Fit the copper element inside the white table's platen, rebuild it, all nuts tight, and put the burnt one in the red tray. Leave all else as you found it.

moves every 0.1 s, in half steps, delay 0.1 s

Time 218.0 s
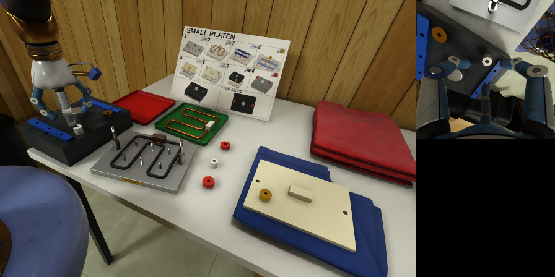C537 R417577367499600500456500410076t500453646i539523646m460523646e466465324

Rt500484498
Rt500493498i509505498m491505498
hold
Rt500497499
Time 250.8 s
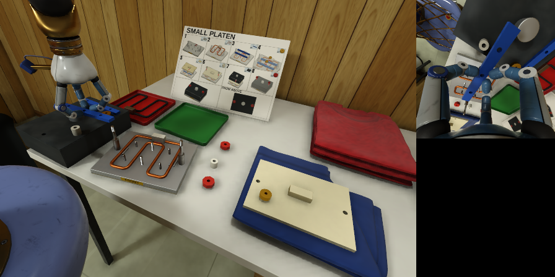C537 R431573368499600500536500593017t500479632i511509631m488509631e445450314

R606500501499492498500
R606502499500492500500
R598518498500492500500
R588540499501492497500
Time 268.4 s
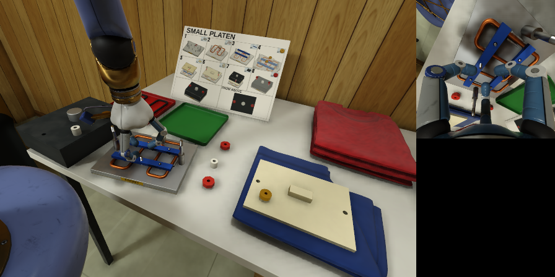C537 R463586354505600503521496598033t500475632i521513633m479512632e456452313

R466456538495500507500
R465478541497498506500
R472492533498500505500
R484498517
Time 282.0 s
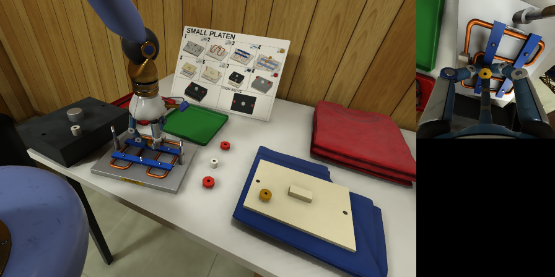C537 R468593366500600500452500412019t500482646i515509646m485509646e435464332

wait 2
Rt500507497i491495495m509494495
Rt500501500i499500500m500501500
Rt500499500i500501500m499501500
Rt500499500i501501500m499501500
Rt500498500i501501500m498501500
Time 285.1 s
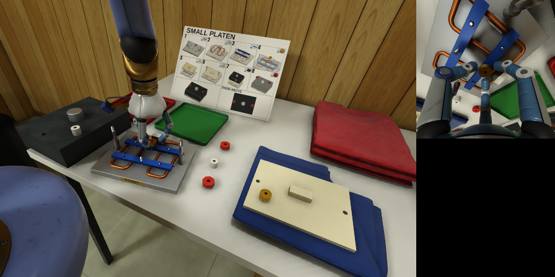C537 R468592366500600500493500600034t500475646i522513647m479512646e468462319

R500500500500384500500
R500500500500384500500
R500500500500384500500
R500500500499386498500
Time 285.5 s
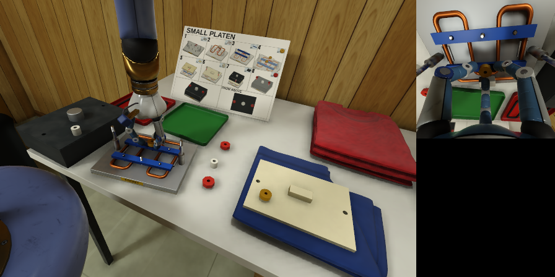C537 R468592366500600500426500567034t500475646i522513647m479512646e475464317

R499500498499386498500
R500500500500384500500
R500500500498384501500
R500500500499384498500e539526484
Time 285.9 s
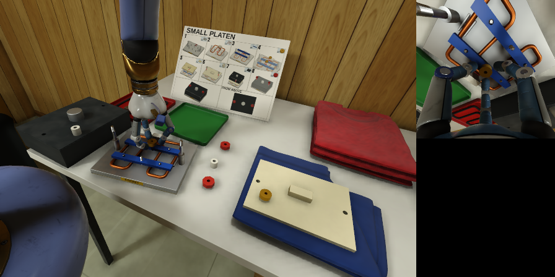C537 R468592366500600500401500487034t500475646i522513647m479512646e482468314

R500500500499384498500
R499500498500384500500
R500500500500384500500
R500502500500384500500
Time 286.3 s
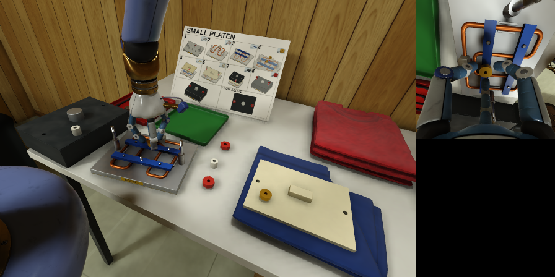C537 R468592366500600500455500410034t500475646i522513647m479512646e492475310

R500504500500386500500
R500504500500410500500e523524492
R500502500500456500500
R500500500
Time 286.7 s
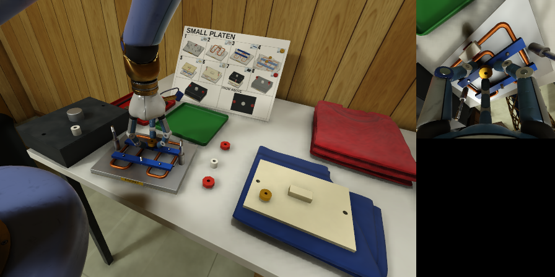C537 R468593366500600500516500401034t500475646i522513647m479512646e496480309

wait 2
R500500500500500500500
hold
Rt500504500i496498500m504498500
hold
Rt500504500i496498500m504498500
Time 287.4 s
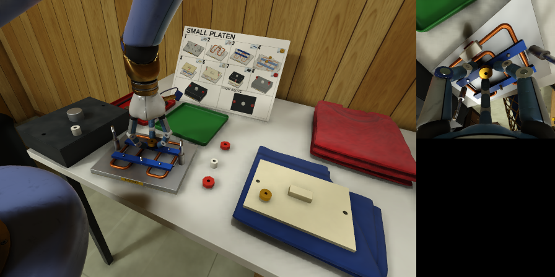C537 R467593366500600500516500401033t500475646i521512647m479512646e496479309

Rt500504500i496497500m504498500
Rt500504500i496497500m504498500
Rt500504500i496497500m501500500
Rt500504500i500500499m500500499
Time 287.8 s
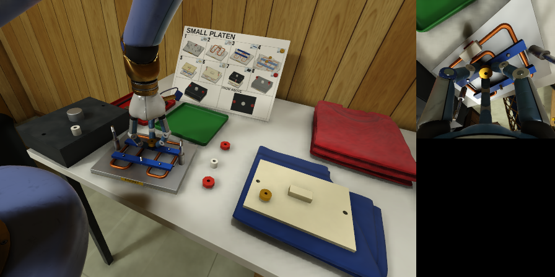C537 R467593366500600500516500401023t500481646i517510647m483510647e496479309

Rt500503498i494497497m506497497
Rt500508496i487493493m514492493
Rt500513493i480489489m520488489
R500498500500526500500t500514493i480488488
R500498500500572500500t500511495i484490491m516491492
R500498500502604499500t500509496i487492493m512492494e478478509
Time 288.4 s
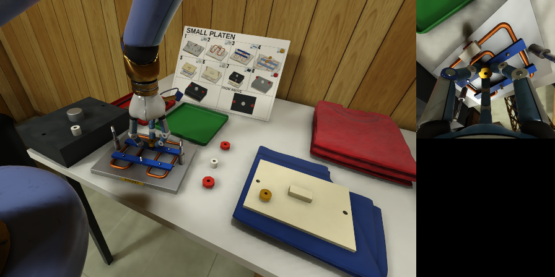C537 R467593366500600500502500400019t500483646i516509646m485509646e494478310

R500498500500614500500t500511495i485491492m514491492
R500498500501616502500t500512494i482491490m515489491
R500498500500618500500t500514493i481490489m517488489
R500498500500616500500
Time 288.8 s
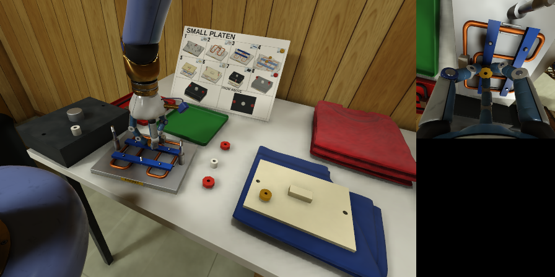C537 R467593366500600500434500425019t500483646i516509646m485510646e490474311

R500498500500616500500
R500498500500616500500m517488490
R500498500500616500500
R499498498501616502500e467482510
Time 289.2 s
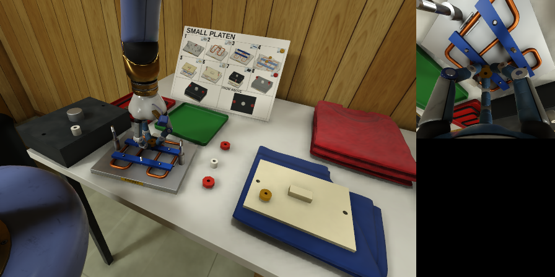C537 R468593366500600500400500502019t500483646i516509646m485509646e482468315

R499498498501616502500
R500498500500616500500
R498498501500616500500
R500498500500616500500
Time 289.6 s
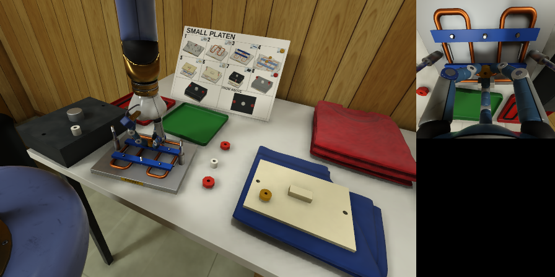C537 R468593366500600500437500578019t500483646i515509646m485509646e474465318

R500498500500616500500
R500498500500616500500
R500498500501616502500
R500498500501616502500e470494511
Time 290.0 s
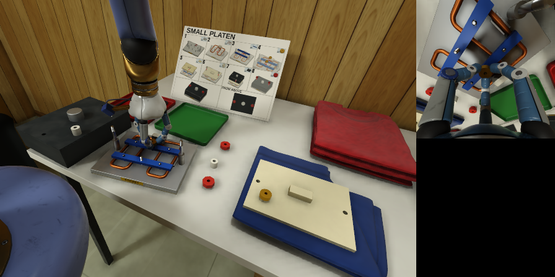C537 R468593366500600500519500598019t500482646i515509646m485509646e466462321

R498498501500614500500
R498498501500614500500
R498498501500616500500
R500498500500616500500i483489490
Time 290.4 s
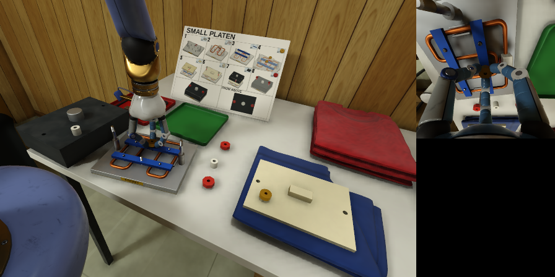C537 R468593366500600500587500549019t500483646i515509646m484509646e458461324

R498498501500616500500
R498498501502616499500
R500498500502616499500e469500509
R498498501500616500500
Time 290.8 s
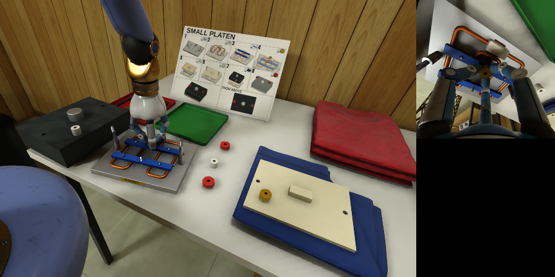C537 R468593366500600500594500465019t500483646i515509646m485509646e450461327

R498500501500616500500
R498500501500614500500
R500500500500614500500
R500500500500616500500
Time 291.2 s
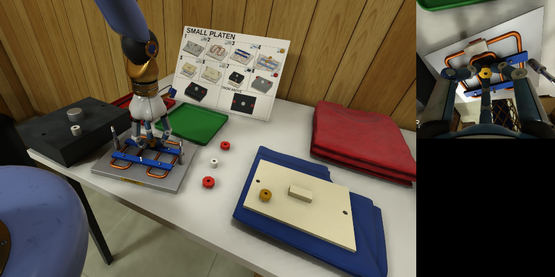C537 R468593366500600500534500406019t500483646i515509646m485509646e443462329

R499500498500616500500
R500500500500590500500
R500500500500544500500
Rt500514493m516487490
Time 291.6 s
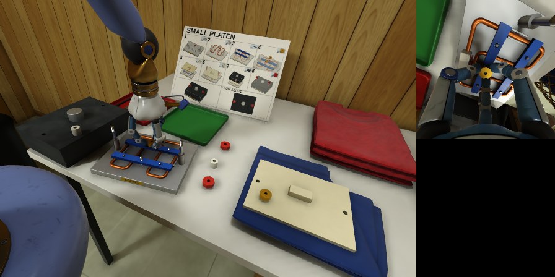C537 R468593366500600500456500410019t500483646i516508646m485509646e435464332

hold
hold
Rt500507497i491494496m508493496
Rt500501500i500499500m501500500
Rt500499500i501500500m499501500
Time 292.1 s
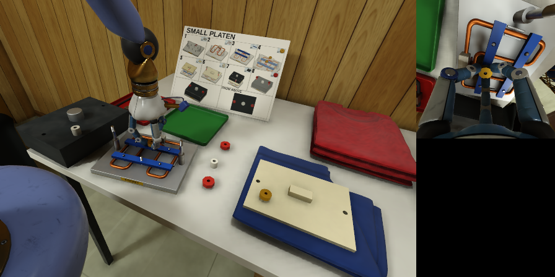C537 R468593366500600500452500412020t500482646i516509647m485509647e434464332

R500500500t500499500i501501500m499501500
Rt500498499i501501499m498501499
Rt500497499i502501499
Rt500494500i505503500m495502500
Rt500496500
Rt500497501
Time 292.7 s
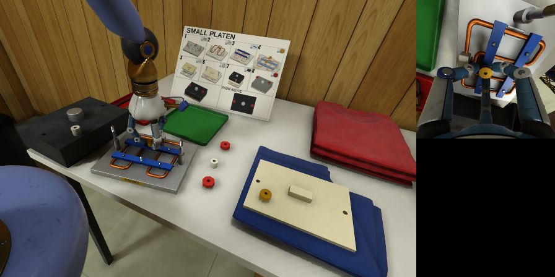C537 R468593366500600500452500412028t500478646i519511646m482511646e434464332

Ri501501500
R500498500500476500500
R500496500500430500500
R500494500500398500500
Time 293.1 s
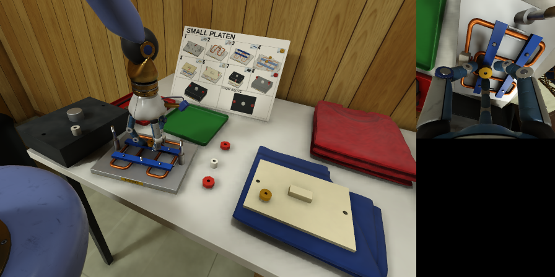C537 R468593366500600500458500409034t500475647i522513647m478512647e435464332

R500496500500390500500e542488485
R500498500500390500500
R500498500500388500500
R500500500500388500500
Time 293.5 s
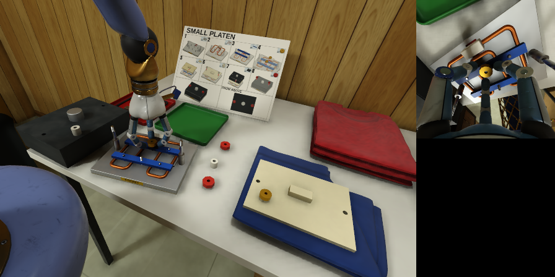C537 R468592366500600500535500406034t500475647i522513647m478512647e442461329

R500500500500388500500
R500498500500388500500
R502498499500390500500
R502500499500390500500
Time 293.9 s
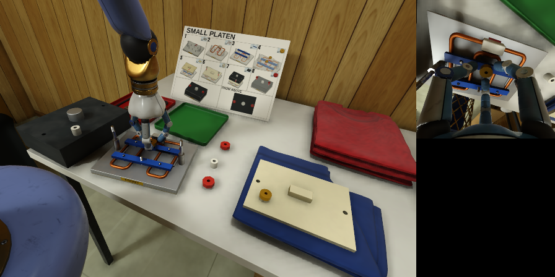C537 R468592366500600500593500464034t500475647i522513647m478512647e450460326

R500500500500390500500e542500485
R500500500500388500500
R500500500500388500500
R500500500500390500500
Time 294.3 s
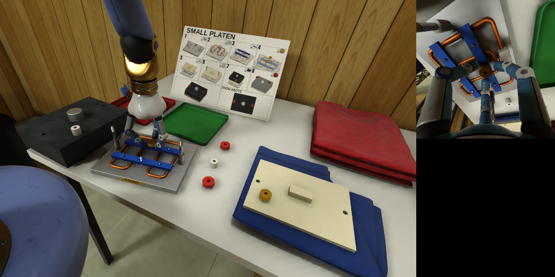C537 R468592366500600500589500545034t500475647i522513647m478512647e458460323

R500500500500390500500
R500500500500388500500
R500500500500388500500
R500500500499390498500
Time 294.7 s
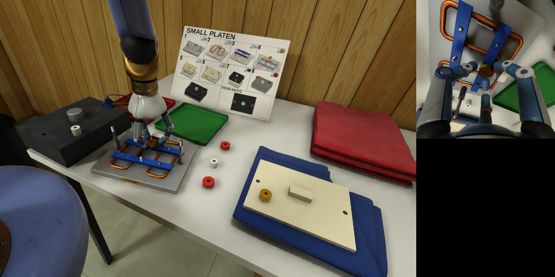C537 R468592366500600500526500596034t500475647i522513647m478512647e465461321

R500500500499390498500
R500500500500388500500e544514484
R500500500498388501500
R502500499499390498500
